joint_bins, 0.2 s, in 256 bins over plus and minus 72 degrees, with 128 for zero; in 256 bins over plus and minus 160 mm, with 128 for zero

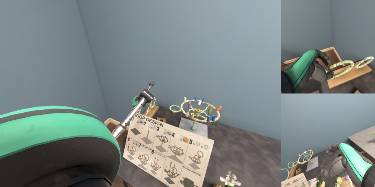R joints 0 63 35 127 93 -66 60, 431 -265 498, 20 81 -55, 97 -23 0, 60, tips 15 9 124, 24 85 125, 7 85 125, -10 40 66, -21 39 60. L joints 16 29 10 100 -14 -96 101, 484 533 215, 45 14 -88, 31 -95 0, 27, tips 15 -26 124, 24 -68 125, 7 -67 125, -10 -40 66, -21 -39 59. Torso joints 305. Base. Head 48 28. Camera 91 68 666, 56 66 -50, 74 -67 -5

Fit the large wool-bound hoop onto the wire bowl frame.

128 128 128 128 128 128 128 161 128 128 128 128 128 128 128 128 128 128 128 128 128 128 128 128 127 127 125 127 131 129 51 128 131 128 128 129 128 128 129 128 128 128 129 129 128 128 128 128 128 128 128 128
